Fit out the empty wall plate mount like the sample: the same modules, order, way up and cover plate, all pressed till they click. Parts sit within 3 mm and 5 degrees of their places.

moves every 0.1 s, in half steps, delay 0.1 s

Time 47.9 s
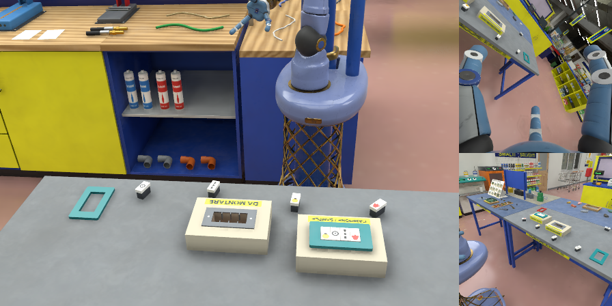C532 R511631689457508410414465538142t500418647i571541647m429541647e575570700

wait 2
R500504496503496497500
R500508489506492493500e494498496
R499514483509488490500e493498494
R500520478514482488500e489498489
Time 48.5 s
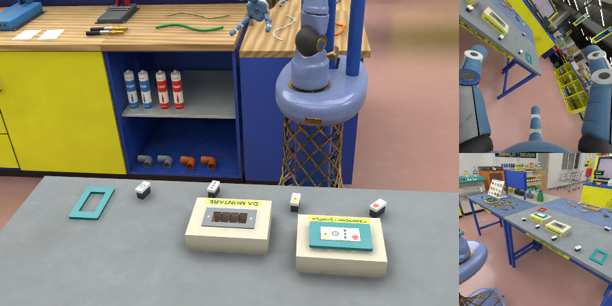C532 R512633687461512409412467534142t500418647i571541647m429541647e574570699

R500526474519478483500e483496485
R502532469524474479500e480496482
R504536468529470477500
R503542471535468475500
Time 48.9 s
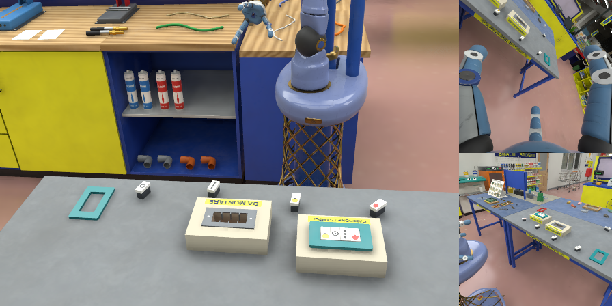C532 R513640681481531407404477512142t500418647i571541647m429541647e570569696

R504546472539466475500
R503548475544464475500e470498474
R500550478549464477500e465498467
R495550483552462480500
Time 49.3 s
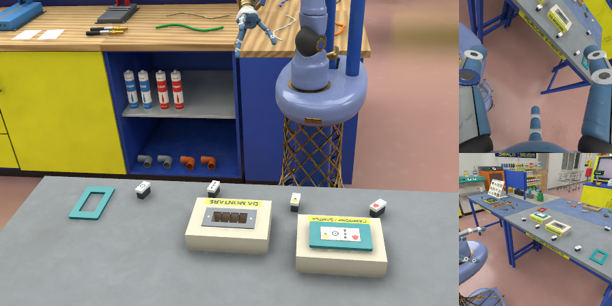C532 R514651676513559420402497482142t500418647i571541647m429541647e563568690

R488550486555460486500
R478548483557460491500
R469542478558458500500e469504467
R458538472555456507500e471506471
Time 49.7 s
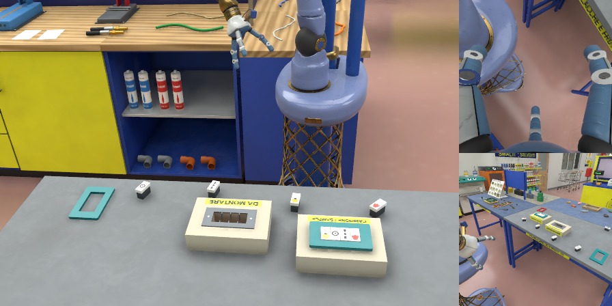C532 R512661673537580452410517459142t500418647i571541647m429541647e556569684

R450536462549456514500e467508468
R442532444543456521500e469510467
R437528422536456528500e470510469
R438522402526456532500e470512469
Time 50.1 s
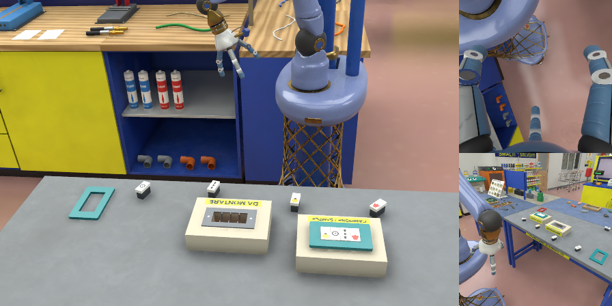C532 R501669666537593499425529440142t500418647i571541647m429541647e548571676

R444518382516456534500e472512470
R456514362505456537500e476512473
R471508347494460537500e477512477
R487502339486464534500e477514481
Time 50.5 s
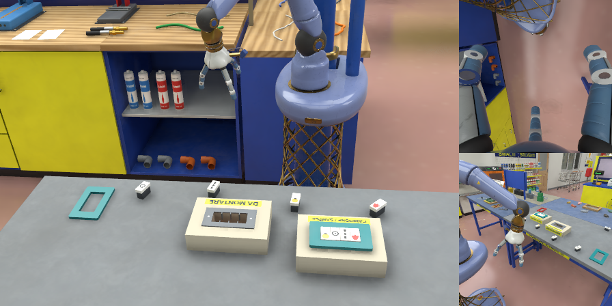C532 R487674637505598521444520419142t500418647i571541647m429541647e539575668

R503498341479466528500e476514484
R516494350473472524500e475512491
R525492368471478519500e473512498
R529490388470484512500e470514506
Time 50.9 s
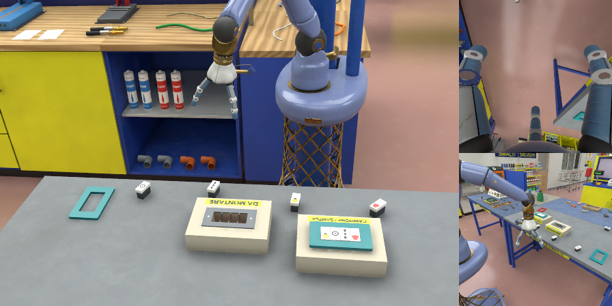C532 R487674606484598507461500408142t500418647i571541647m429541647e535577665

R531490409471490508500e468514511
R529488425471494503500e468512518
R528486438470496502500e470512521
R524482449471498499500e471512523
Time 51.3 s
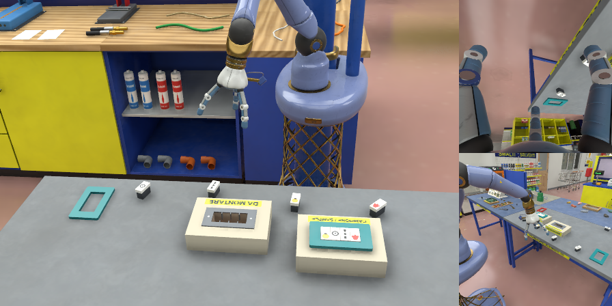C532 R493671584478596485469479407142t500418647i571541647m429541647e527581666

R522478458475498497500e474512522
R518478466480498498500e478510520
R514478472482498499500e482510518
R510480478484500498500e485508517
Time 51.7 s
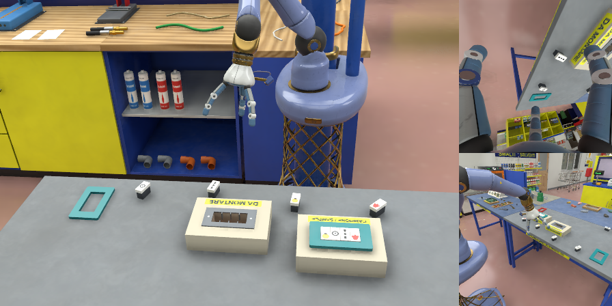C532 R498666573479592467470462412142t500418647i571541647m429541647e522583671

R508484484487500499500e490504513
R505490491e493502509
R503494497497500499500
hold
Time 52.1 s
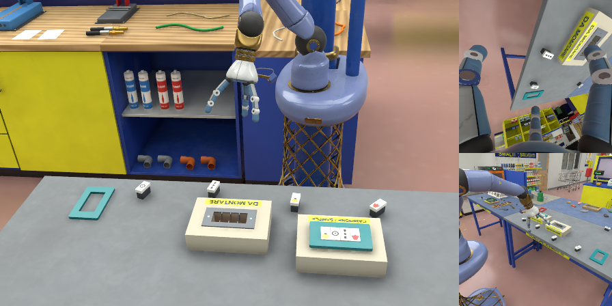C532 R500662569479589459470455416142t500418647i571541647m429541647e520584673

hold
R495508493t500501500i499500500m501500500
R489518483t500507500i494497500m506497500
R482528473t500512500i490494500m510494500
